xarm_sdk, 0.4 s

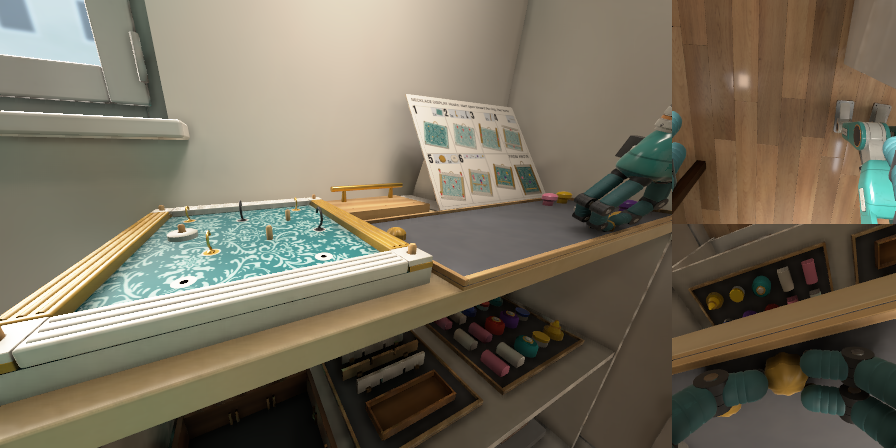R 331 -578 810, 31 -9 -95, 25 97 -1, 18, tips 0 -18 128, 12 17 130, -12 17 130. L 330 396 954, -2 8 -100, 2 -100 -8, 126, tips 0 75 145, 12 -74 147, -12 -74 147. Base. Head -23 17. Camera 177 -36 922, 88 -37 -29, -39 -92 0
right.set_servo_cartesian([331.3, -577.6, 810.0, -179.6, 18.5, 165.6])
right.set_gripper_position(122)
right.move_thumb(0.0, -17.9, 128.4)
right.move_index(11.5, 17.3, 129.8)
right.move_middle(-11.5, 17.2, 130.0)
left.set_servo_cartesian([329.6, 396.0, 954.4, -175.7, 0.9, 1.4])
left.set_gripper_position(850)
left.move_thumb(0.0, 75.3, 145.5)
left.move_index(11.5, -74.1, 146.5)
left.move_middle(-11.5, -74.1, 146.5)
base.move(0.0, 0.0, 0.0)
head.move(-22.8, 17.2)

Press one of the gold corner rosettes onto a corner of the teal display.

right.set_servo_cartesian([331.3, -577.6, 817.1, -179.6, 18.5, 165.6])
right.set_gripper_position(23)
right.move_thumb(0.0, -8.0, 123.3)
right.move_index(11.5, 8.4, 125.8)
right.move_middle(-11.5, 7.3, 126.1)
left.set_servo_cartesian([329.7, 395.9, 954.5, -175.6, 0.9, 1.4])
left.set_gripper_position(849)
base.move(0.0, -0.1, 0.0)
head.move(-22.7, 17.2)
